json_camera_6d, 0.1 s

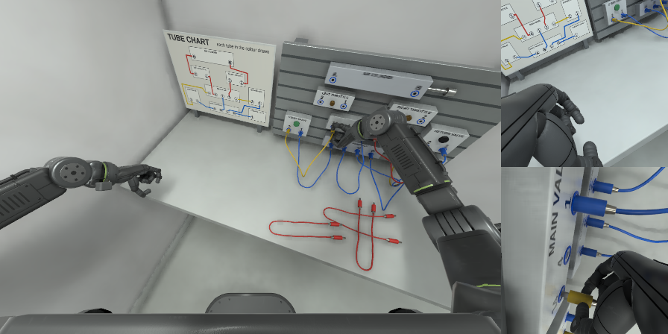R 293 -133 699, -58 -45 68, 20 73 65, 2, tips 13 28 89, 16 47 91, 5 38 52, -9 36 47, -18 35 43. L -291 64 576, 34 69 63, -40 72 -57, 14, tips 14 -21 90, 14 -59 91, 5 -37 62, -8 -34 56, -18 -33 51. Base. Head 0 52. Camera 613, 0 -62 -78
{"right": {"position": [0.293, -0.133, 0.699], "rotation": [0.790, -0.515, 0.333, 0.203, 0.732, 0.651], "gripper": 0.002, "thumb": [0.013, 0.028, 0.089], "index": [0.016, 0.047, 0.091], "middle": [0.005, 0.038, 0.052], "ring": [-0.009, 0.036, 0.047], "little": [-0.018, 0.035, 0.043]}, "left": {"position": [-0.291, 0.064, 0.576], "rotation": [0.850, 0.060, -0.524, -0.401, 0.718, -0.569], "gripper": 0.014, "thumb": [0.014, -0.021, 0.090], "index": [0.014, -0.059, 0.091], "middle": [0.005, -0.037, 0.062], "ring": [-0.008, -0.034, 0.056], "little": [-0.018, -0.033, 0.051]}, "base": [0.000, 0.000, 0.000], "head": [-0.001, 0.900]}

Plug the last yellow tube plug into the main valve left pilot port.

{"right": {"position": [0.295, -0.137, 0.702], "rotation": [0.790, -0.515, 0.333, 0.203, 0.731, 0.651], "gripper": 0.000, "thumb": [0.015, 0.036, 0.085], "index": [0.017, 0.038, 0.086], "middle": [0.005, 0.038, 0.052], "ring": [-0.009, 0.036, 0.047], "little": [-0.018, 0.034, 0.043]}, "left": {"position": [-0.290, 0.064, 0.576], "rotation": [0.850, 0.060, -0.523, -0.401, 0.718, -0.569], "gripper": 0.014, "thumb": [0.014, -0.021, 0.090], "index": [0.014, -0.059, 0.091], "middle": [0.005, -0.037, 0.062], "ring": [-0.008, -0.034, 0.056], "little": [-0.018, -0.033, 0.051]}, "base": [0.000, 0.000, 0.000], "head": [-0.002, 0.897]}
